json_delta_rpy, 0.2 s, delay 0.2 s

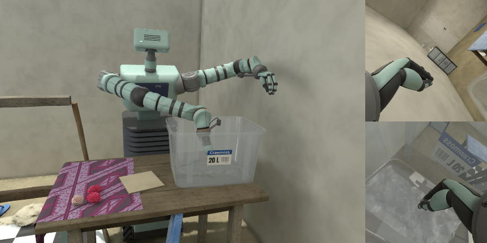R 574 202 680, -37 25 -89, 90 -16 -41, 0, tips 13 32 106, 14 43 105, 5 38 53. L 642 427 986, 50 0 -86, -86 -3 -50, 0, tips 11 -37 103, 19 -42 105, 3 -42 105. Camera 1529 -192 1109, -93 26 -24, 26 97 2

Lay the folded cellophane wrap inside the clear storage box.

{"right": {"position": {"x": 0.8, "y": 0.3, "z": -1.5}}}
